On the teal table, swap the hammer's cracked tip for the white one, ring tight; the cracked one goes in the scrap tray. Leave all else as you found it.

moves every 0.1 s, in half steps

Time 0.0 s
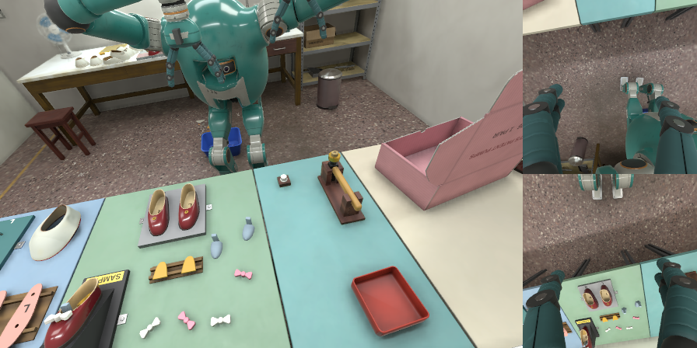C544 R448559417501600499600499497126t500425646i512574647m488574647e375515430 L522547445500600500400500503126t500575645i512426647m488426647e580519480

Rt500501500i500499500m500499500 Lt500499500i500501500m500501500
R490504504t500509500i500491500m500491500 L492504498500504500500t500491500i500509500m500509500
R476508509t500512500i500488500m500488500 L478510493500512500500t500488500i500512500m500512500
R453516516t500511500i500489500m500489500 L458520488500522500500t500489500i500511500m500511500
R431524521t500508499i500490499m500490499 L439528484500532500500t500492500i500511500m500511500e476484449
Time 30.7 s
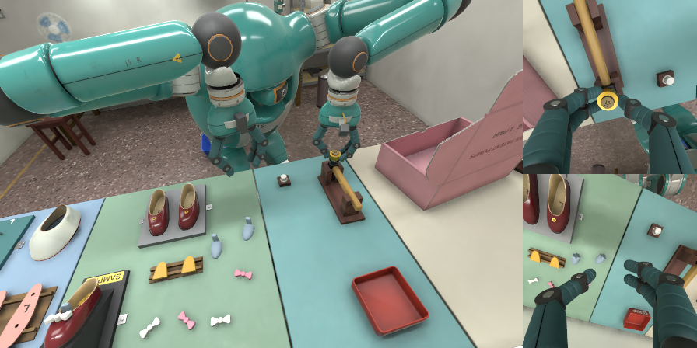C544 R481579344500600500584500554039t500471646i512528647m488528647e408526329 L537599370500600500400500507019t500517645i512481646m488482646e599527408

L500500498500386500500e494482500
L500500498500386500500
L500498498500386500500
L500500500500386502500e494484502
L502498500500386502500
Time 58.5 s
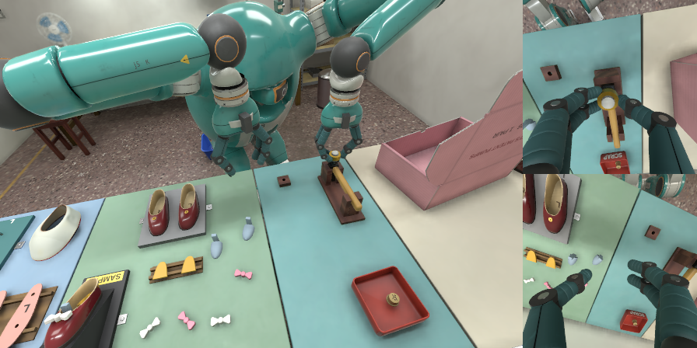C544 R483580345500600500583500555050t500466645i512533647m488533646e410526327 L538599369500600499599500487019t500518645i512481646m488482646e595514410

L500502498500614498500
L500504500500614498500e506518496
L500504500500616498500
L498504500500616498500t500482492i500515494m500513495
R500500500 L500504500500616498500
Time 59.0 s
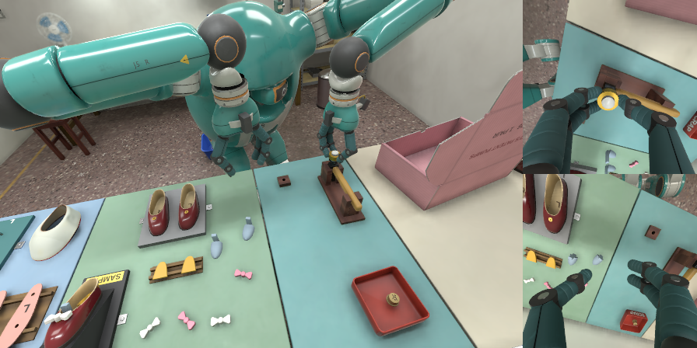C544 R483580345500600500583500555050t500466645i512533647m488533646e410526327 L538599369500600499537499407019t500518645i512481646m488482646e597519409

L500504502500614498500e504514498
L500504502500614498500
L500504502502616498500
L500504502502616498500t500480491i500516494m500514495e506516498
L500502502500616500500
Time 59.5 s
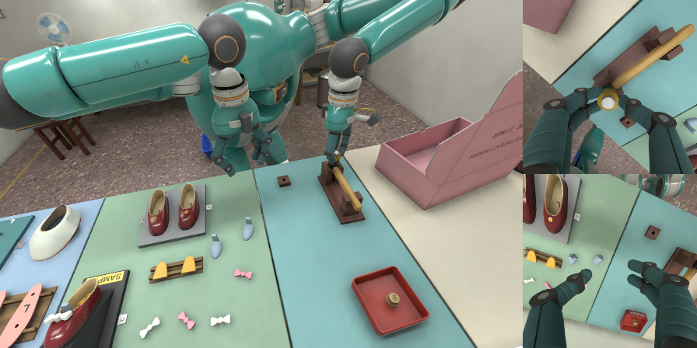C544 R483580345500600500583500555050t500466645i512533647m488533646e410527327 L537599369500600500437500422019t500518645i512482646m488482646e598523408

L500502502500616500500
L502504502500616498500e506512500
L500504502500614498500
L502504502500614498500
L502502502500614498500e508514502
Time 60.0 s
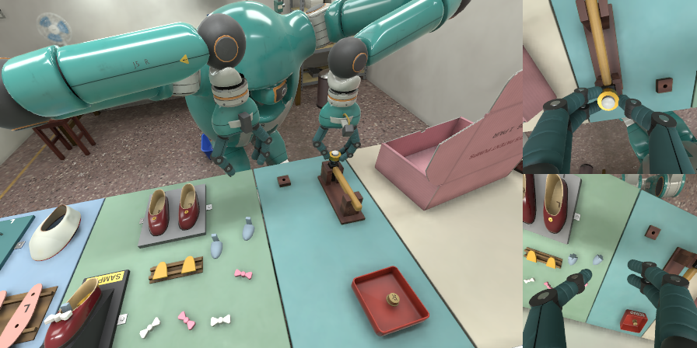C544 R483580345500600500583500555050t500466645i512533647m488533646e410526327 L537600369500600499401500517019t500518645i512482646m488482646e599527408

L502502502500614500500
L504502502500614498500e502510500
L504502500500616498500
L502504500500616498500
L502504500500614500500e502508500
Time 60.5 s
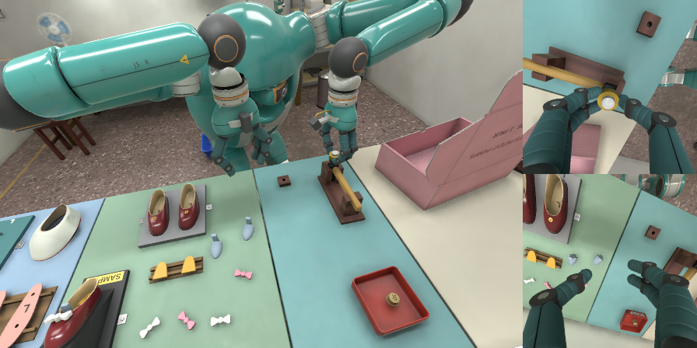C544 R483580345500600500583500555050t500466645i512533647m488533646e410527327 L538600370500600499467501594019t500518645i512482646m488482646e600531408

L504502500500614500500
L504502500500614498500
L502504498500614498500t500484494i500513496m500511496
L502504498500616498500t500495498i500505499m500504499e500510498
L502502498500606500500t500501500i500499500m500499500
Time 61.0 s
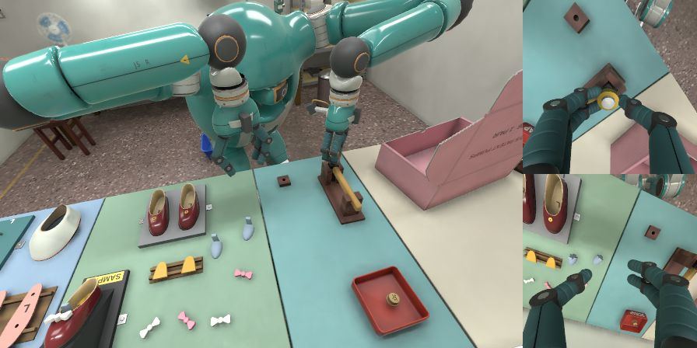C544 R483580345500600501583500555050t500466645i512533647m488533646e410527327 L538600370500600499565501576021t500519645i512481646m488482646e601533408

L502502500500566500500t500502500i500498500m500498500
L502504500500526500500t500503500i500497500m500497500
Lt500504500i500496500m500496500
Lt500506500i500494500m500494500
L498500500m500495500
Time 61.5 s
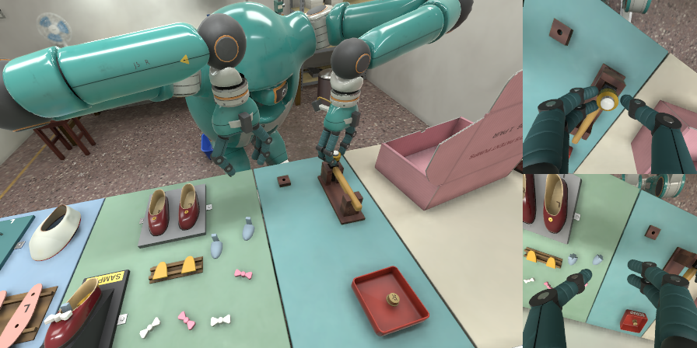C544 R483580345500600500583500555050t500466645i512533647m488533646e410527327 L538600370500600499579501561032t500525645i512475646m488476646e602534409

Li500498500m500497500
L500498500500474500500m500499500
L500494502500430500500
L500494502500398500500e498484502
L498498500500386500500
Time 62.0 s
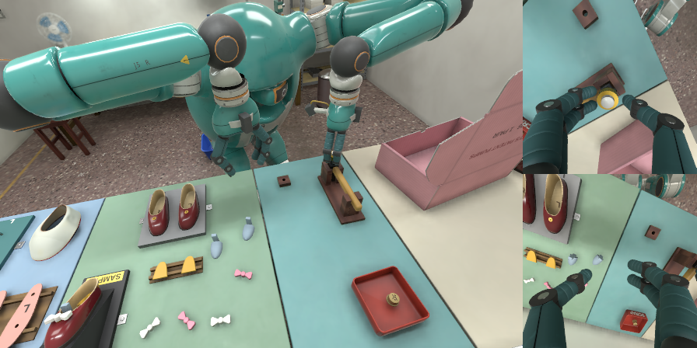C544 R483580345500600500583500555050t500466645i512533647m488533646e410527327 L538599370500600499536500593036t500527645i512474646m488474646e601533409

L498500500500386502500
L498500500500386502500e498484502
L498500500500386502500
L498498500500384500500
L498500500500386500500
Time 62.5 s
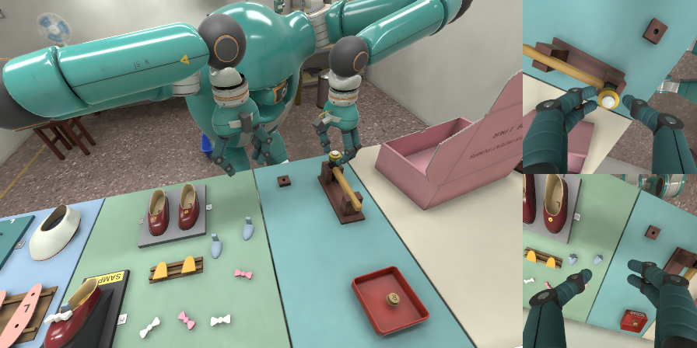C544 R483580345500600500583500555050t500466645i512533647m488533646e410527327 L538599370500600499436501577036t500527645i512474646m488474646e600530409

L498500498500386502500e496488500
L498500498500386502500
L500500498500384502500e496482502
L500500498500386500500
L500500498500386500500
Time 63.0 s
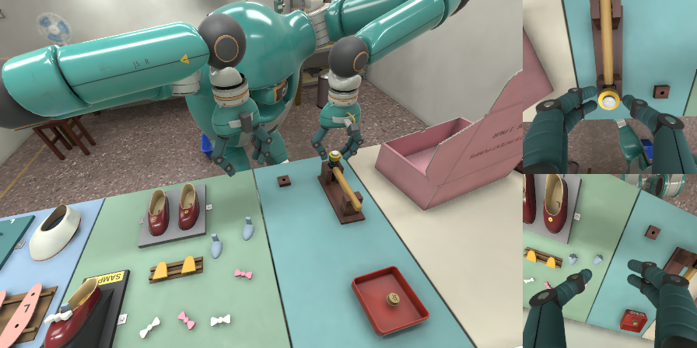C544 R483580345500600500583500555050t500466645i512533647m488533646e410526327 L537599369500600500400500493036t500527645i512474646m488474646e599526408

L500500498500386502500e496486502
L502500498500386502500
L502500498500386502500
L502500498500384500500e496484502
L500500500500384500500
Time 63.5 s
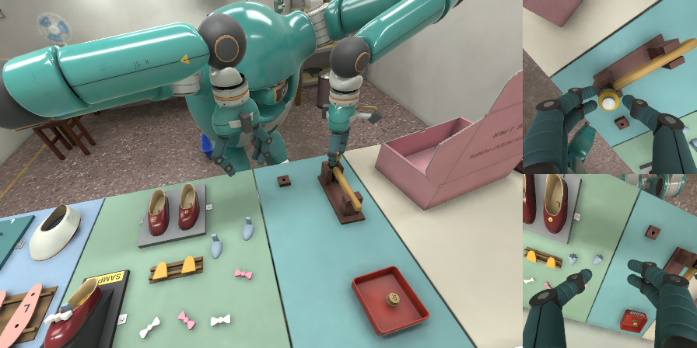C544 R483580345500600500583500555050t500466645i512533647m488533646e410526327 L538599369500600499468499405036t500527645i512474646m488474646e598522409

L500500500500386500500
L502500500500386502500e494480504
L502500500500386502500
L502498500500386502500
L502500502500386502500
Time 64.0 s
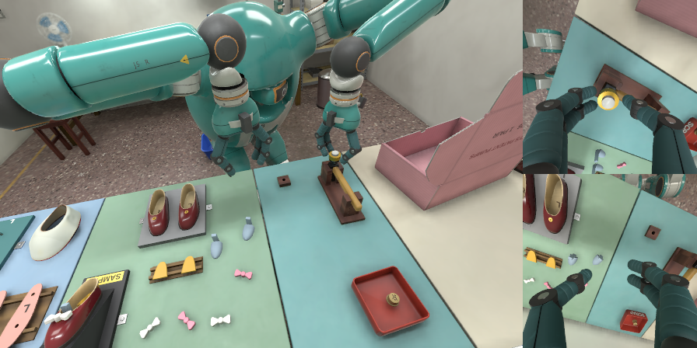C544 R483580345500600500583500555050t500466645i512533647m488533646e410526327 L538599369499600499566500425036t500527645i512474646m488474646e596518409

L502500502500386500500e490478502
L500500502500386500500
L500500500500386502500t500496500i500508500m500505500
L502500502500386502500i500510500e490480504
L502500500500410502500t500496500i500504500m500505500
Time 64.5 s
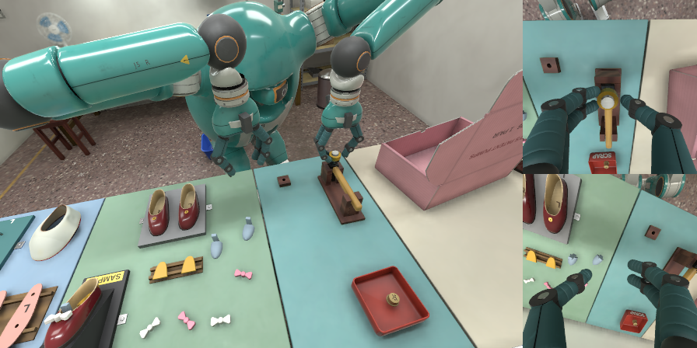C544 R483580345500600501583500555050t500466645i512533647m488533646e410526327 L539599370500600499598500519027t500523645i512480647m488478646e594513410

L500500500500456500500t500496500i500499500m500505500
L500500498500488500500t500496500m500505500
Lt500496500
L500500500t500495499i500505499m500504499
L500500500500526500500t500489496i500511497m500509497
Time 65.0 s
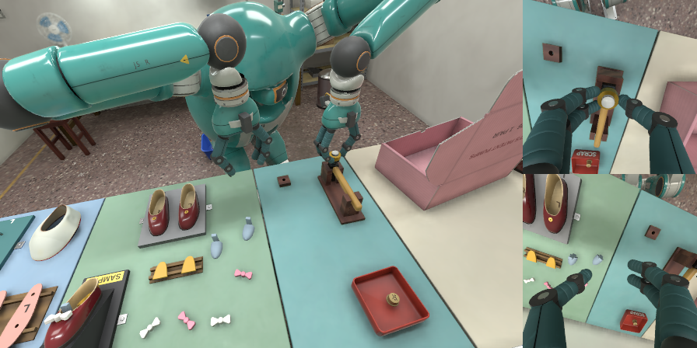C544 R483580345500600500583500555050t500466645i512533647m488533646e410527327 L538599369500600500595500530023t500520645i512478646m488480647e593512410

L500500500500570500500t500487494i500513496m500512495
L500500498500602498500t500485494i500513496m500513495
L500500498500614498500t500484493i500513496m500514495e506516496
L498500500500616498500t500482492i500515495m500516494
L500500500500614498500t500479490i500517494m500518493
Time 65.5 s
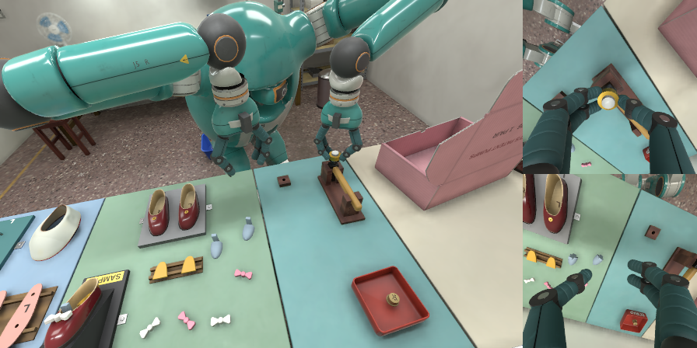C544 R483580345500600500583500555050t500466645i512533647m488533646e410526327 L538599369500600499579500438020t500518645i512481646m488482646e596516410

L500500500500614498500t500477489i500518493m500519492
L500500500500614500500t500476488m500520492e504514498
L498500500500614500500t500479490i500516494m500517493
L498500500500614498500t500477488i500518493m500519492
L498500500500616498500
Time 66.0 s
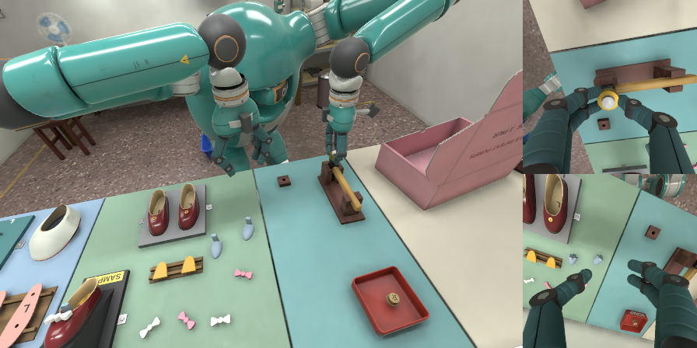C544 R483580345500600500583500555050t500466645i512533647m488533646e410526327 L538599369500600500485500401019t500518644i512481646m488482646e597521409

L498500502500616498500e504512498
L500498502500616500500m500520492
L500500502500614500500t500476488i500520492
L500500502500614500500m500521491e504510500
L500500502498614498500
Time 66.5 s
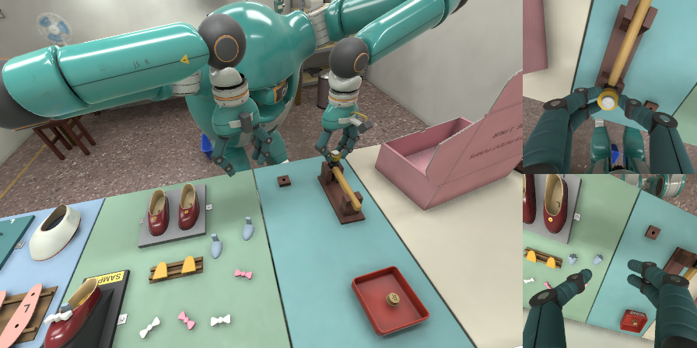C544 R483580345500600500583500555050t500466645i512533647m488533646e410526327 L537599369500600500406500465019t500518644i512482646m488482646e599525408

L500500502498614498500
L502500502500616500500
L502498500500616498500e504512500
L502500500500614498500
L502500500500614498500e502506500
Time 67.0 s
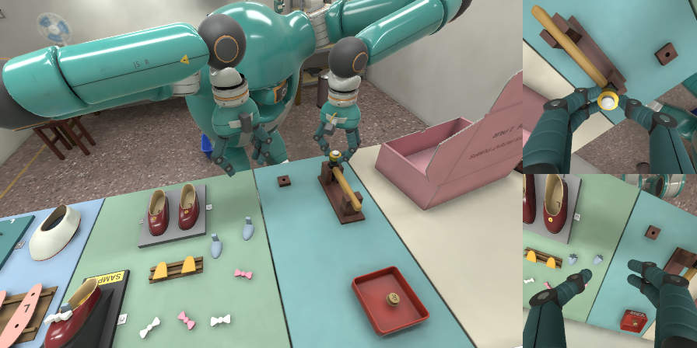C544 R483580345500600500583500555050t500466645i512533647m488533646e410526327 L538600370500600500424500564019t500518644i512482646m488482646e600529408

L502500500500614500500
L502498500500616500500
L502500500500614498500e504512500
L502500500500614498500
L500500500500614498500e500508498
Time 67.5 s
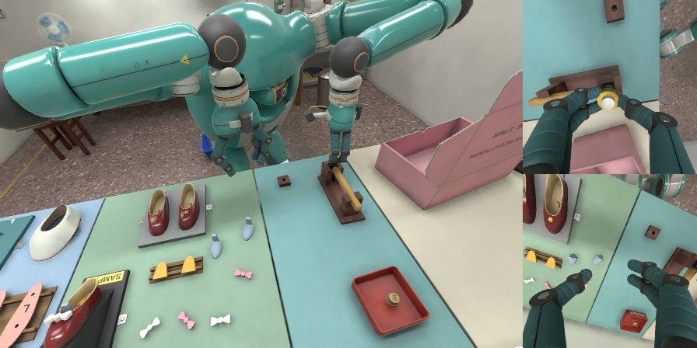C544 R483580345500600500583500555050t500466645i512533647m488533646e410527327 L538600370500600499519501598019t500518644i512481646m488482646e601532409

L502500498500614500500t500487495i500510496m500511496
L502498498500616500500t500501500i500501500m500501500
L502498500500590498500t500501500i500499500m500499500e498504498
L500500500500544498500t500502500i500497500m500497500
Lt500503500i500497500m500497500
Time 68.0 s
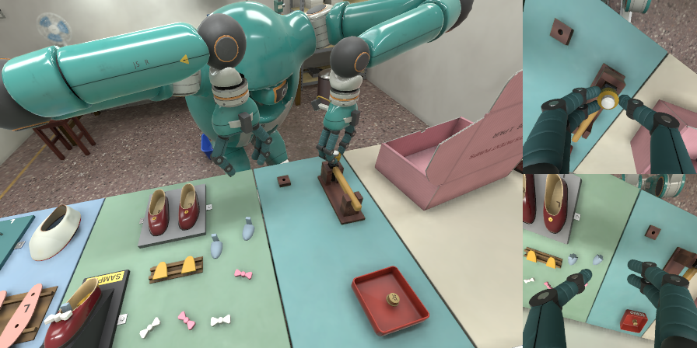C544 R483580345500600500583500555050t500466645i512533647m488533646e410526327 L538600370500600499579500561025t500521645i512479646m488480646e601534408

Lt500505500i500496500m500495500
Li500496500m500495500
Lt500503501
L500500500500474500500t500502501
L500500502500430502500
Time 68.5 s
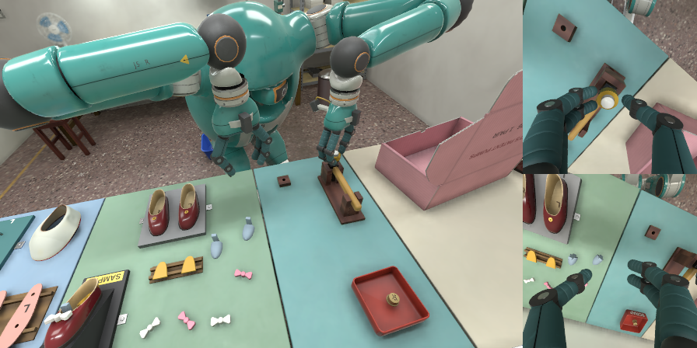C544 R483580345500600500583500555050t500466645i512533647m488533646e410526327 L538600370500600499575500567034t500526645i512474646m488474646e601534408

L498500502500398502500t500501500e500492502
L498500502500388502500
L498500500500386500500e494486498
L498500500500386500500
L498500500500386502500e496488500
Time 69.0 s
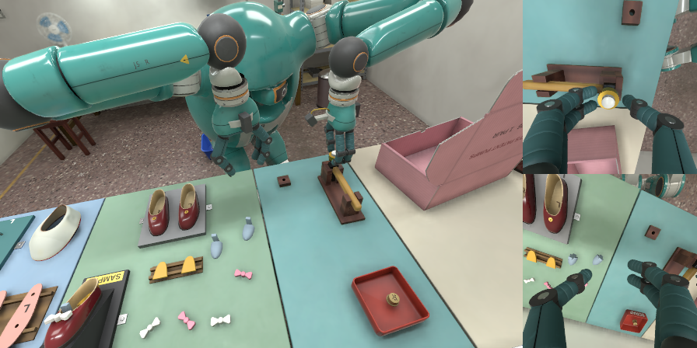C544 R483580345500600500583500555050t500466645i512533647m488533646e410527327 L538600370500600499484501599035t500527645i512474646m488474646e601531408

L498500500500386502500
L498498498500386502500e494482500
L498500498500386502500
L500500498500384500500
L500500498500384500500
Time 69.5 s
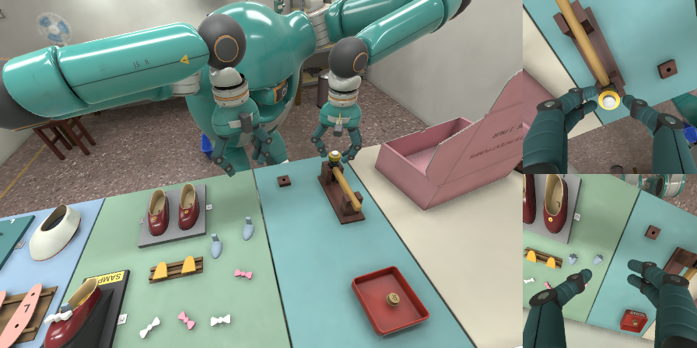C544 R483580345500600500583500555050t500466645i512533647m488533646e410526327 L538600370500600500403500524035t500527645i512474646m488474646e600528408

L500500498500386502500e494486500
L500500498500386502500
L500500498500386500500
L500500498500386500500e494484500
L500500498500384502500
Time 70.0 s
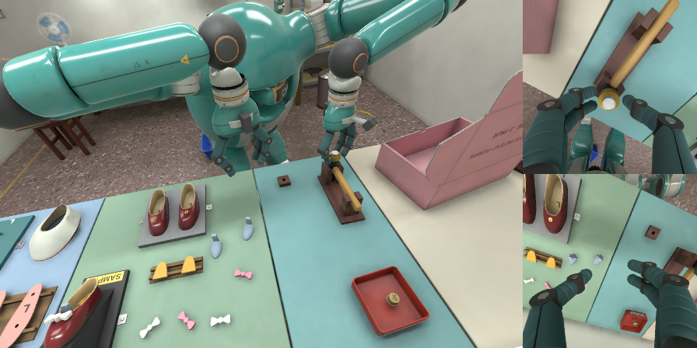C544 R483580345500600501583500555050t500466645i512533647m488533646e410526327 L538600369500600500431500427035t500527645i512474646m488474646e598524408

L502500500500384502500
L502500500500386502500e496482504
L502500500500386500500
L502498500500386500500
L502500500500384502500
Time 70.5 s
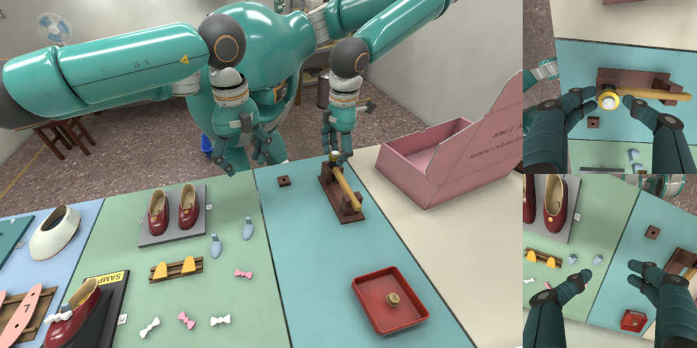C544 R483580345500600500583500555050t500466645i512533647m488533646e410526327 L538600369500600499530500405035t500527645i512474646m488474646e597520409

L502500500500386502500e494480504
L502500500500386500500
L500500500500386500500
L500500502500384502500e494482504
L500500502500386502500t500495500i500505500m500505500
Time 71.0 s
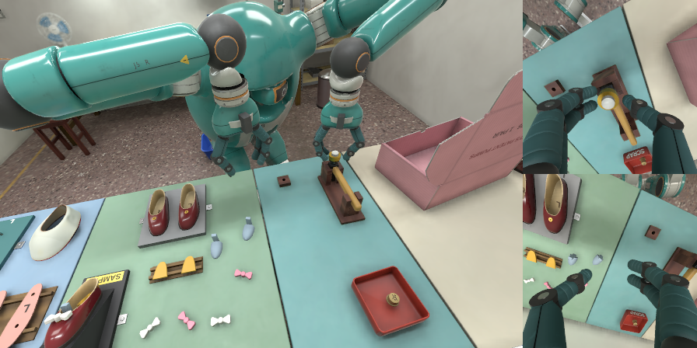C544 R483580345500600500583500555050t500466645i512533647m488533646e410526327 L538600369500600499595500470035t500527645i512474646m488474646e595515410

L502500502500386502500
L500500502500410502500t500495500e490482502
L500500500500456500500t500495500i500505500m500505500
L500500500t500495500i500505500m500505500
Lt500499500i500500501m500502500
L502500500500500500500t500488495i500508497m500509497
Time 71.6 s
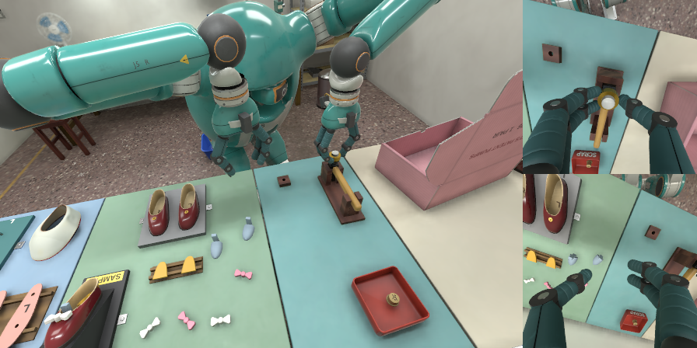C544 R483580345500600500583500555050t500466645i512533647m488533646e410526327 L538600370500600500595500530023t500520646i512480647m488480647e594512410

L500500498500524500500t500478489i500517493m500517493
L500500498500570500500t500475487i500520491m500520491
L500498498500602498500t500477489i500519492m500519492
L500500498500612498500t500475488i500520492m500521492
L500500498500616498500t500474487i500521492m500522491e506514498
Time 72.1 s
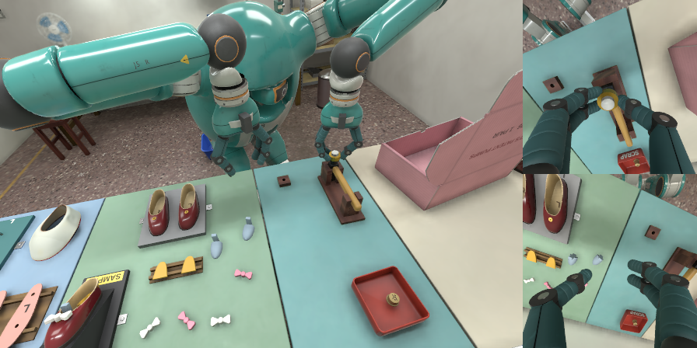C544 R483580345500600500583500555050t500466645i512533647m488533646e410526327 L538600369500600500594500466019t500518644i512482646m488481646e596516410

L500498498500614498500
L498498500500614498500
L498500500500616498500
L498500500500616500500e508514500
L498498500500614500500
